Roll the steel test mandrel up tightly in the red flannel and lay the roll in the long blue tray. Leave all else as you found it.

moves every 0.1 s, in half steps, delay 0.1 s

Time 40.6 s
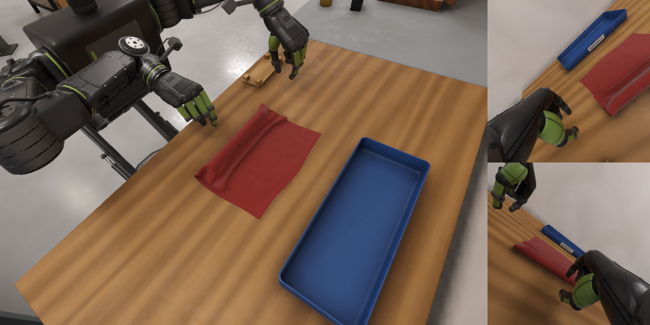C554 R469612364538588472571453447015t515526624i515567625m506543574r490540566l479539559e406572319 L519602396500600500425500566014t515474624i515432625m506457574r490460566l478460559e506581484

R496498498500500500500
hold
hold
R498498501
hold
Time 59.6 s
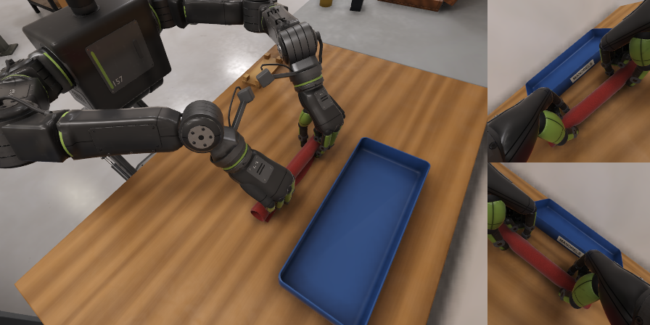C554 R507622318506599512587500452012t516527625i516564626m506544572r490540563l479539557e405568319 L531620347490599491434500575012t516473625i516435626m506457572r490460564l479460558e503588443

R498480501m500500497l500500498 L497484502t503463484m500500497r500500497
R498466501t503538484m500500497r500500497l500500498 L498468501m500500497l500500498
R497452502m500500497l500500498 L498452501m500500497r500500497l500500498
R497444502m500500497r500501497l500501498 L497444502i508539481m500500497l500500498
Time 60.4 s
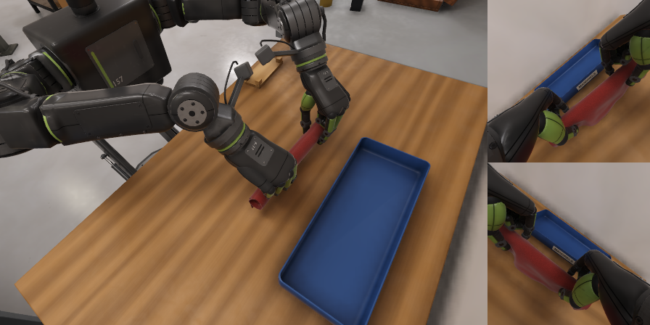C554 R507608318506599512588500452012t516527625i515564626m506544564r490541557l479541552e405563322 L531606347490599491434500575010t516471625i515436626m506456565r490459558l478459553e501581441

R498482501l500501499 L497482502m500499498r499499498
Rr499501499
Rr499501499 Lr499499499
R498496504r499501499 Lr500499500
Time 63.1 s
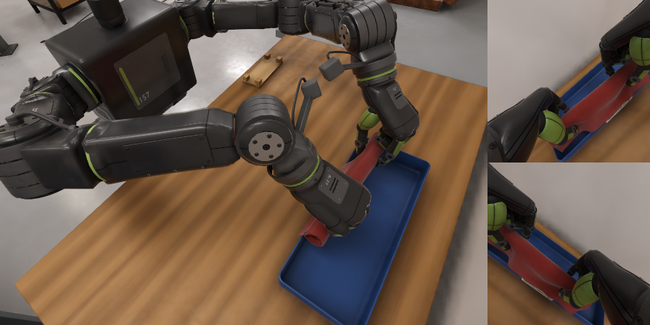C554 R529605300506599512587500451012t516527625i515564626m506545563r490543556l478542551e427561304 L553603329490599491434500575011t516471625i515436626m507455563r490457556l478458551e524580423

hold
hold
hold
hold
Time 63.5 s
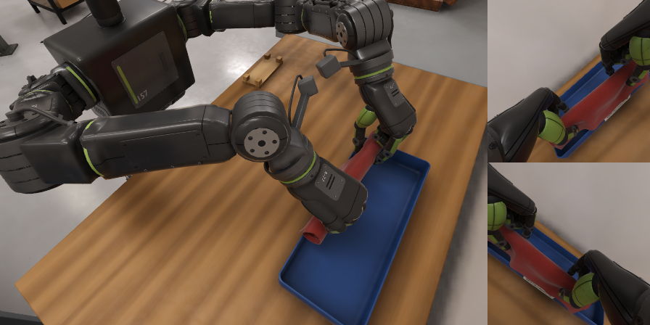C554 R529605300506599512587500451012t516527625i515564626m506545563r490543556l478542551e428562304 L553604329489599491434500575011t516471625i515436626m507455563r490457556l478458551e524580422

hold
hold
hold
R499496498 L500496500
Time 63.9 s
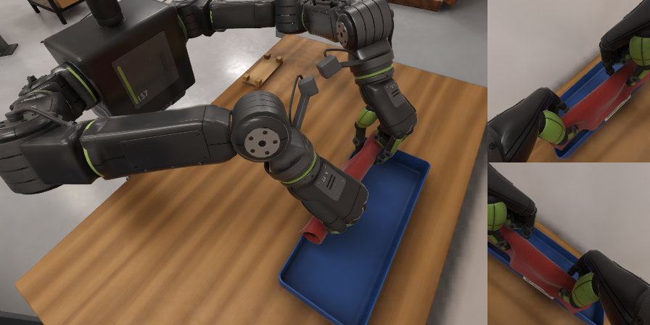C554 R529605300507599512587500451012t516527625i515564626m506545563r490543556l478542551e427562304 L553603329490599491434500575011t516471625i515436626m507455563r490457556l478458551e524580423

R509496487500498500500 L507496488500498500500
R518496472500494500500 L514498474500494500500
R528498458500492500500 L522502460500492500500
R532506453499490498500 L526510455499492498500
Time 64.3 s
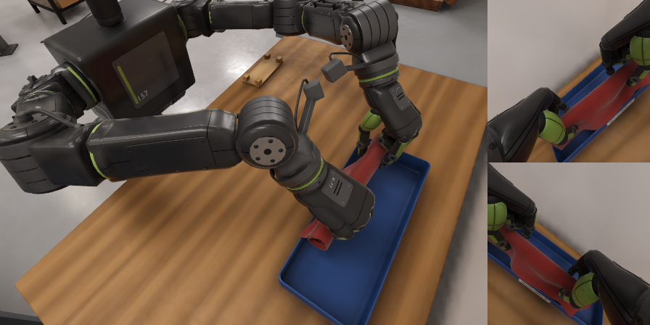C554 R532605295506599512589500454012t516527625i515564626m506545563r490543556l478542551e433566307 L555604325489599491432500573011t516471625i515436626m507455563r490457556l478458551e520579415

R527526464 L517528468499494498500t504463484
R516542480499496498500 L507544486
R501546497 L495546503
R489540509 L484538512
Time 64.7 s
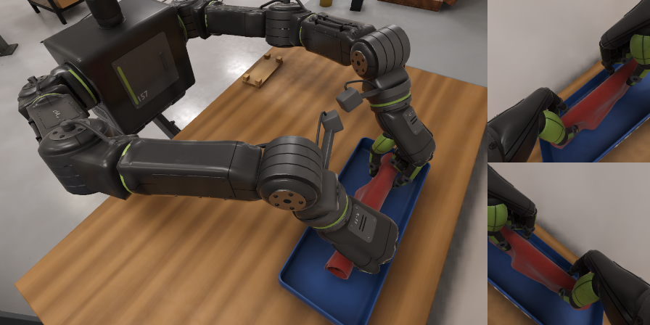C554 R538613288506599512591500458012t516527625i515564626m506545563r490543556l478542551e437572308 L559612319490599490429500571011t516471625i515436626m507455563r490457556l478458551e518583411

R479530516 L479526516
R478520517 L479518516
R481510512 L481510512
R487506509 L485508510
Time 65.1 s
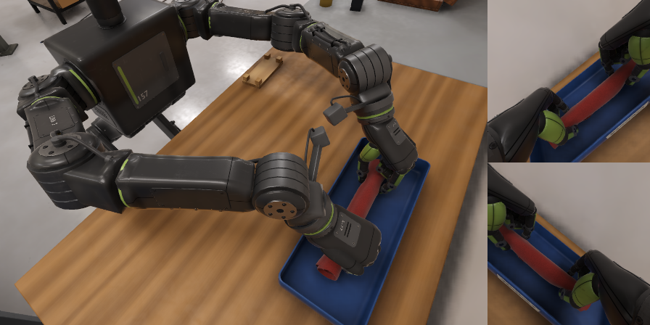C554 R534620291506599512591500458012t516527625i515563626m506545563r490543556l478542551e432573303 L556618322491599490429500571011t516471625i515436626m507455563r490457556l478458551e522587416

R493502507
R496498505
hold
hold
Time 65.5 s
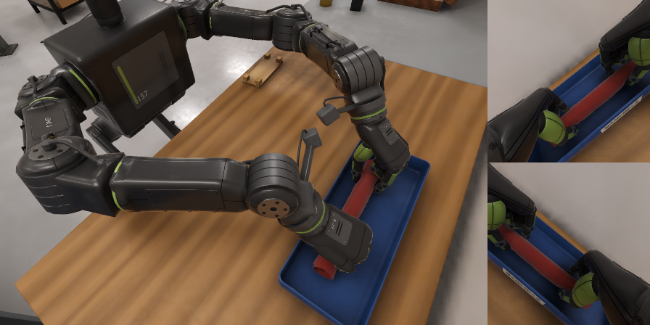C554 R533621291506599512591500458012t516527625i515563626m506545563r490543556l478542551e431573303 L554619322491599490429500571011t516471625i515436626m507455563r490457556l478458551e522588417

Rt503534486i506466484m500500501r500500501l500500501 Lt503467486i507535484m500500501
Rt501518494i503483493m500498503r500499502l500500503 Lt500484494i503518493m500500502r500500503l500500502
R501496502t499498499i500505499m500500506r500498506l501498506 L501498502t499504499i501496499m500501508r500502508l501501504
Rt499491499i499513499m500499507r500498509l501498507 Lt499511500i500488499m500501506r500501506l501502505
R502494499t499490500i499514500 L502496499t498511500i500486500
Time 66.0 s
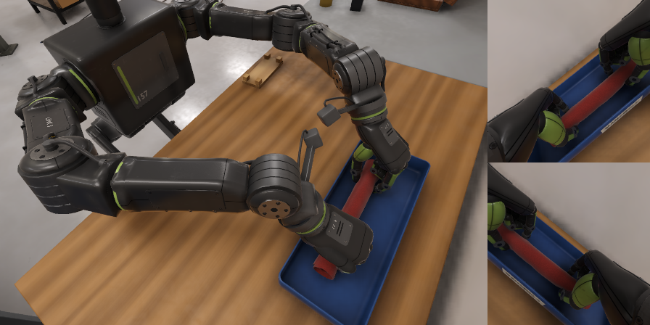C554 R533621291506599512591500458017t515524624i515568625m506544568r490541561l479540556e432573303 L555619322490599490429500571016t516475624i515432625m507457569r490459562l479459555e522588417

R501494497t499491500m500500502l500499503 L503496498t499510500m500500502r500500502
R502498499t500496500i500503500m500500504r500500502 L503496498t500504500i500497500m500500505r500500502l500500502
R503500498t500499500i500499500m500500504 L504496500t500501500i500501500r500500502
R503498498t500501500 L502496499t500499500r500500502l500500502
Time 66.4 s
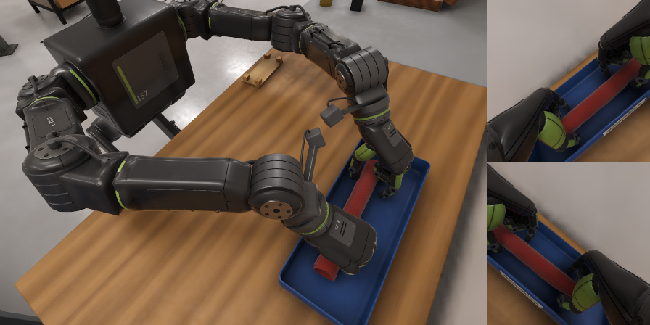C554 R534620291506599512591500458029t515516624i515577625m506543573r490540566l478539559e433574304 L556619321490599490429500571029t515484624i515423625m507457574r490459564l479460557e521587415

R502496499 L502496499r500501501
R503492498 L505492497t500499500r500501501
R507490496 L508488497l500501501
R508486495 L509486496
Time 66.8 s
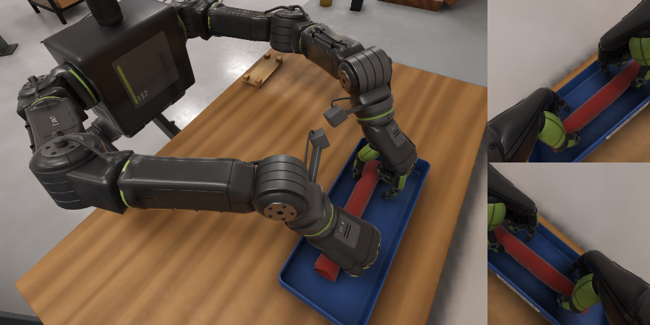C554 R536619289506599512591500458028t515517624i515576625m506543574r490540566l478539559e435574305 L557617320490599490429500571028t515483624i515424625m507457575r490460566l478460559e520587413

R508486495 L508488495
R508486495 L508486495
R508486495 L508484495
R508486497 L508484495
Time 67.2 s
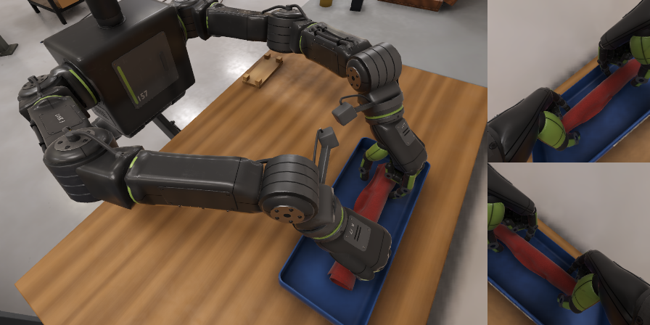C554 R538616288506599512591500458028t515517624i515576625m506543574r490540566l478539559e438574308 L559615319490599490429500571028t515483624i515424625m507457575r490460566l478461559e518584410

R507484496500500500500 L508484495
R503476498 L503476498
R498466501 L499462503
R488450508 L489446509
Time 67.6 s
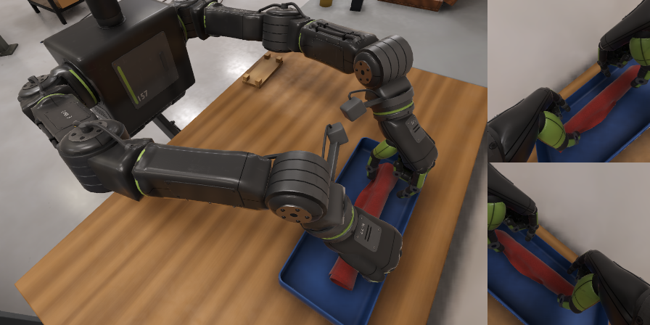C554 R539612287506599512591500458028t515517624i515576625m506543574r490540566l478539559e441573312 L561610318490599490429500571028t515483624i515424625m507457575r490460566l478461559e515581406

R478436514 L480436517
R460432519 L470432538502498499500e520468542
R442436525498502501500 L464440559503498498500
R424452523495504503500 L464458578503498498500
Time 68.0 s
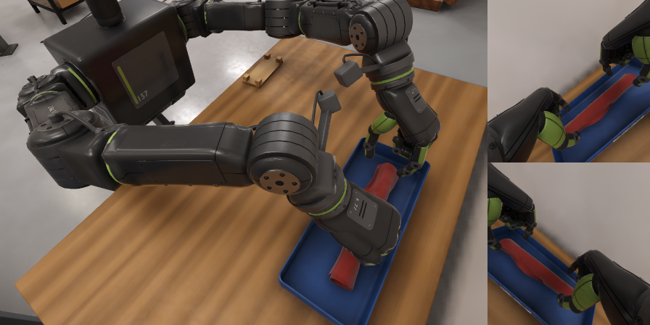C554 R532599290506599512590500457028t515517624i515576625m506543574r490540566l478539559e432564307 L555597325491599491429500570028t515483624i515424625m507457575r490460566l478461559e519575415

R413468520495506503500e416458461 L469474589505498497500
R408476516495506503500 L473482596505498497500
R408476516493506504500 L473482596505498497500
R410478515493506504500 L472482594507498496500e516490577
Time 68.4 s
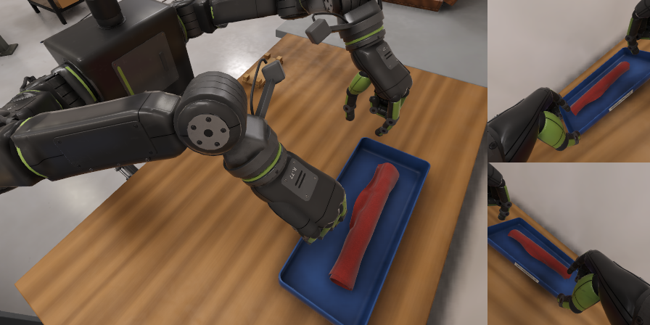C554 R513593294504600506588499453028t515517624i515576625m506543574r490540566l478539559e413556299 L550592345495600493428501569028t515483624i515424625m507457575r490460566l478461559e527575435

R412480514496506505500 L473484591508498497500
R418480512496506505500 L474484586506498498500
R427482512495506503500 L479486578505498497500
R437484512495504503500 L481486567
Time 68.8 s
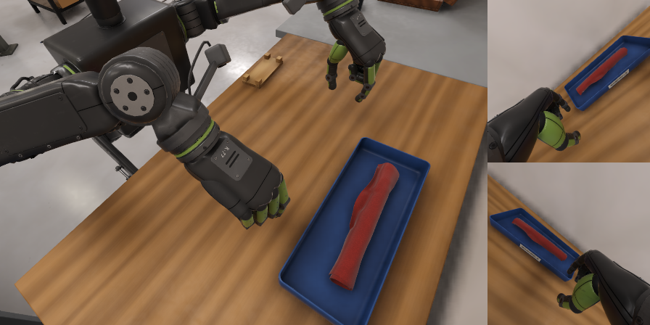C554 R495589297502600502586499449028t515517624i515576625m506543574r490540566l478539559e397553296 L545589363499600497426501568028t515483624i515424625m507457575r490460566l478461559e528574450

R445486511496504505500 L483488559504500500500
R455488508 L487490546504500500500
R466492506498502501500e474494500 L489492535
R481494503 L493494519502498499500
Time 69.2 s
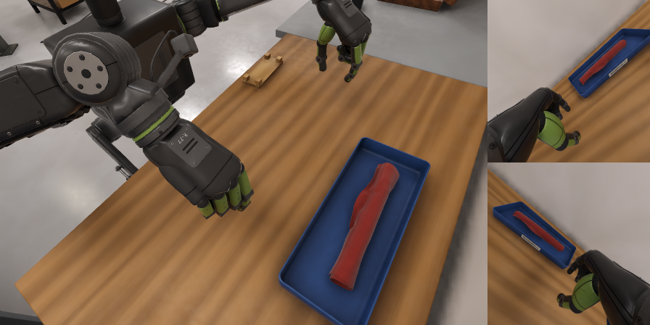C554 R485587298501600500585499447028t515517624i515576625m506543574r490540566l478539559e389552296 L542587374500600499426500567028t515483624i515424625m507457575r490460566l478461559e528574458

L497496507
hold
hold
hold
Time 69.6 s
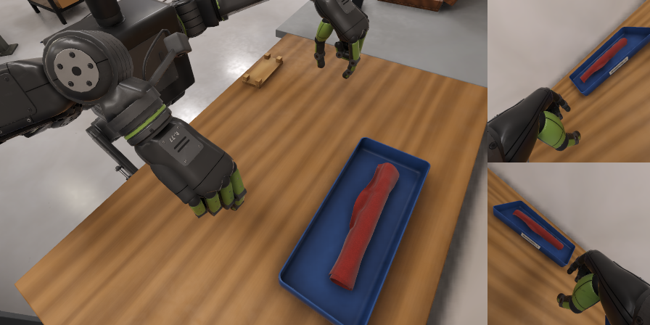C554 R484587298500600500585500447028t515517624i515576625m506543574r490540566l478539559e389552296 L542586374500600500426500567028t515483624i515424625m507457575r490460566l478461559e528573458

hold
hold
hold
hold
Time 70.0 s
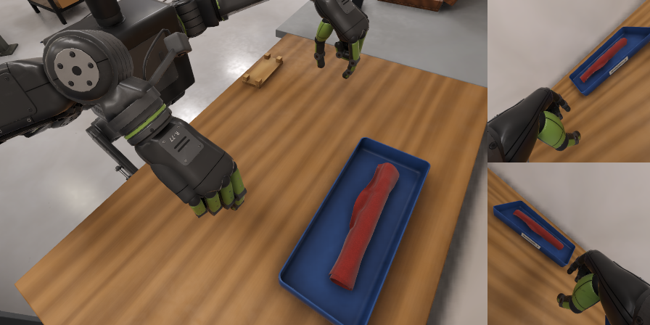C554 R484586298500600500585500447028t515517624i515576625m506543574r490540566l478539559e389552296 L542586374500600500426500567028t515483624i515424625m507457575r490460566l478461559e528573458

hold
hold
hold
hold
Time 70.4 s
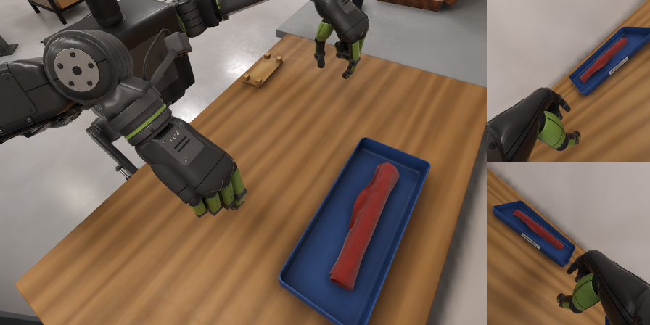C554 R484586298500600500585500447028t515517624i515576625m506543574r490540566l478539559e389552296 L542586374500600500426500567028t515483624i515424625m507457575r490460566l478461559e528573458

done
